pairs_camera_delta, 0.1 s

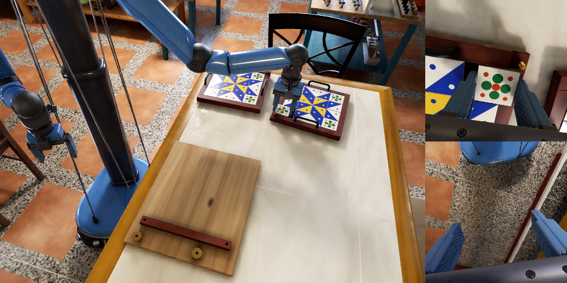R -518 46 992, -1 67 74, 98 -15 14, 94. L 264 -120 1109, -1 68 73, -91 -31 27, 52. Base. Camera 1793, 1 -67 -74

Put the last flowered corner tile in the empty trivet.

R: position x=+0 y=+0 z=+0 | L: position x=+0 y=+0 z=+0 grip=+14 | base forward=+0 left=+0 turn_left=+0.0
